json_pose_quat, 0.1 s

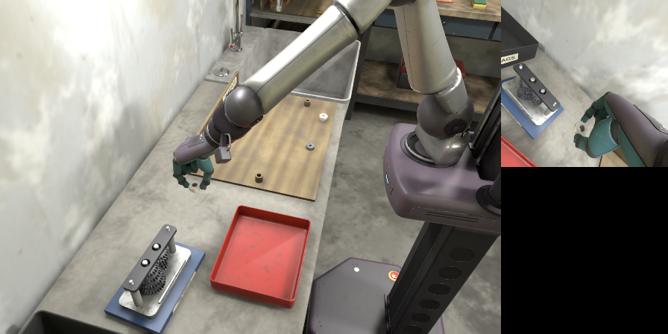R 594 223 1067, -1 0 -100, 100 8 -1, 12, tips 16 28 124, 15 65 125, 6 45 63, -11 43 56, -22 42 51. Base. Camera 357 810 1697, 13 -72 -68, -98 -20 1
{"arm": {"position": [0.594, 0.223, 1.067], "rotation": [0.001, -0.677, -0.736, 0.003], "gripper": 0.012, "thumb": [0.016, 0.028, 0.124], "index": [0.015, 0.065, 0.125], "middle": [0.006, 0.045, 0.063], "ring": [-0.011, 0.043, 0.056], "little": [-0.022, 0.042, 0.051]}, "base": [0.000, 0.000, 0.000]}

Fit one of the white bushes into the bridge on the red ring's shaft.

{"arm": {"position": [0.620, 0.284, 1.068], "rotation": [0.001, -0.676, -0.737, 0.001], "gripper": 0.000, "thumb": [0.017, 0.039, 0.121], "index": [0.017, 0.056, 0.122], "ring": [-0.011, 0.044, 0.055]}}
